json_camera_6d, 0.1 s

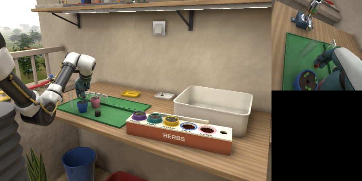R -287 35 1146, 1 95 31, -47 -27 84, 69, tips 15 5 125, 24 89 126, 7 89 126, -10 40 66, -21 39 60. Base. Camera 479, -1 -95 -31
{"arm": {"position": [-0.287, 0.035, 1.146], "rotation": [-0.884, 0.156, -0.440, -0.466, -0.273, 0.841], "gripper": 0.069, "thumb": [0.015, 0.005, 0.125], "index": [0.024, 0.089, 0.126], "middle": [0.007, 0.089, 0.126], "ring": [-0.010, 0.040, 0.066], "little": [-0.021, 0.039, 0.060]}, "base": [0.000, 0.000, 0.000]}

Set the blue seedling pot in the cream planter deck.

{"arm": {"position": [-0.287, 0.052, 1.152], "rotation": [-0.884, 0.155, -0.440, -0.467, -0.273, 0.841], "gripper": 0.069, "thumb": [0.015, 0.005, 0.125], "index": [0.024, 0.089, 0.126], "middle": [0.007, 0.089, 0.126], "ring": [-0.010, 0.040, 0.066], "little": [-0.021, 0.039, 0.059]}, "base": [0.000, 0.000, 0.000]}
